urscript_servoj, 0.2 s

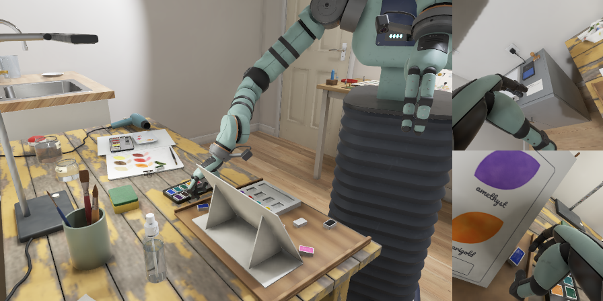R joints 13 45 -25 82 30 -63 91, 468 -422 783, 7 10 -99, 76 -65 -1, 22, tips 13 15 91, 14 63 91, 5 37 62. L joints 68 16 -41 82 65 -116 93, 567 -3 1089, 0 0 -100, -100 0 0, 81, tips 13 10 103, 18 -89 104, 3 -89 105. Torso joints 342. Base. Camera 1067 -34 1209, -81 -44 -37, -48 88 -1
servoj([0.2182, 0.7778, -0.4421, 1.4355, 0.5175, -1.1020, 1.5832]) # right
rq_move(185) # right
set_thumb([0.013, 0.015, 0.091]) # right
set_index([0.014, 0.063, 0.091]) # right
set_middle([0.005, 0.037, 0.062]) # right
servoj([1.1881, 0.2727, -0.7184, 1.4239, 1.1416, -2.0205, 1.6301]) # left
rq_move(0) # left
set_thumb([0.013, 0.010, 0.103]) # left
set_index([0.018, -0.089, 0.104]) # left
set_middle([0.003, -0.089, 0.105]) # left
set_torso([0.342])
set_base([0.000, 0.000, 0.0000])

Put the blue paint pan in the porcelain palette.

servoj([0.2378, 0.7500, -0.4238, 1.3844, 0.4920, -1.0944, 1.6186]) # right
rq_move(183) # right
set_thumb([0.014, 0.015, 0.091]) # right
set_index([0.013, 0.064, 0.092]) # right
servoj([1.1875, 0.2731, -0.7181, 1.4265, 1.1429, -2.0230, 1.6320]) # left
set_base([0.000, 0.000, 0.0004])
